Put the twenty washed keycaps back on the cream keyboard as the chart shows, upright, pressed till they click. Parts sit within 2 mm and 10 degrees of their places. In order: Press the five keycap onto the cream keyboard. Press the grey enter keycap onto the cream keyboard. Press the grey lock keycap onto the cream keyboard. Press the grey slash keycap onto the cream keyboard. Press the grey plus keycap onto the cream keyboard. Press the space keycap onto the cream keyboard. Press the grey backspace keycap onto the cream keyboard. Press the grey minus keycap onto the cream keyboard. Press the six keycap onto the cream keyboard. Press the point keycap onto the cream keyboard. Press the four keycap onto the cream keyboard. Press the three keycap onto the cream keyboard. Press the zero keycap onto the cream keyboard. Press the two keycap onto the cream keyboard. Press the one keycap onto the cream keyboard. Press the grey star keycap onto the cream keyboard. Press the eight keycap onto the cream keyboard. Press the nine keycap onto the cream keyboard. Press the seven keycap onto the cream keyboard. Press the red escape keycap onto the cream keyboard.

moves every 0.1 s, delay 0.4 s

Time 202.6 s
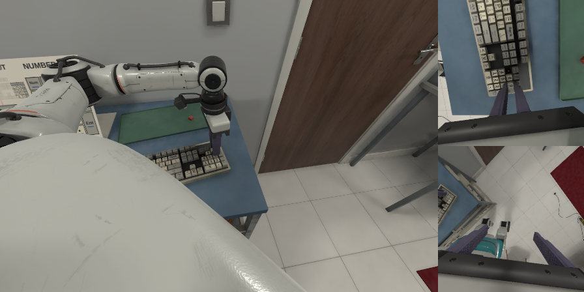C548 R580517246500600500575500434128e595473176 L498609346500600500469500595023e423544338 E541549

L497498499
L494497499500500500484
hold
L499499499
hold
L500501500
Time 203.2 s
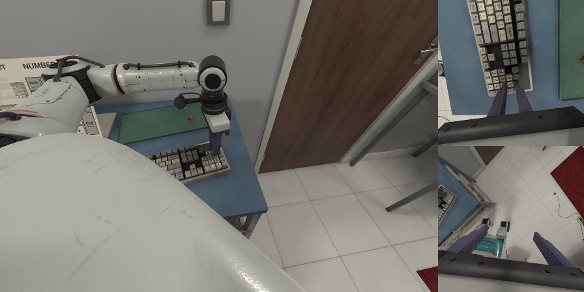C548 R580517246500600500575500434128e595473176 L497609346500600500469500595013e422544338 E541549

L500505500
L500510500
L500508500
hold
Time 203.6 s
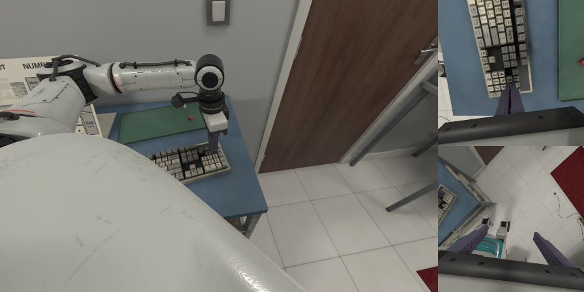C548 R580517246500600500575500434128e595473176 L497608346500600500469500595003e422544338 E541549

hold
L500494500
L499482502500499499519
L496478510501492498500
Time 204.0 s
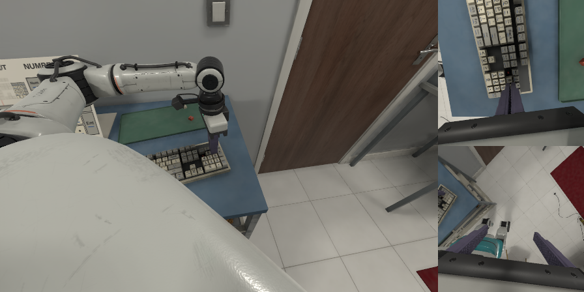C548 R580517246500600501575500434128e595474176 L497610346500600501469499595003e422544338 E541549

L491484519501484498500
L485491530501477498500
L481495538502472497500
L479498543502468497500
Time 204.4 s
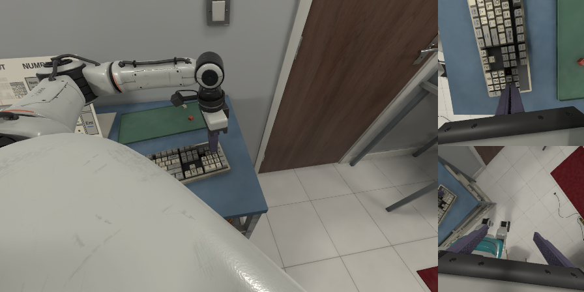C549 R580517246500600500575500434128e594473176 L496604346501600501467500594003e421542337 E541549

L478500545503466497500
L478500546504466498500
L478500546504467499500
L477500546504467499500
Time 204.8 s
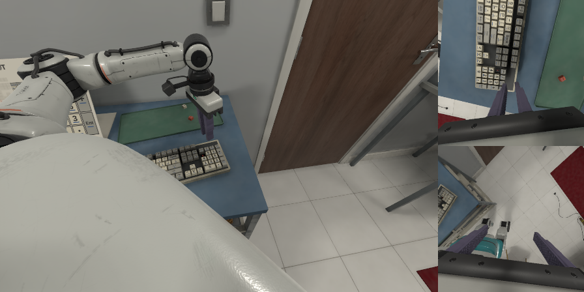C549 R580517246500600500575500434128e595473176 L489601361504600504434500575022e415540335 E541549

L477500546505466499500
L478500546505466500500e510499506
L479500546505466500500
L478502546505466501500
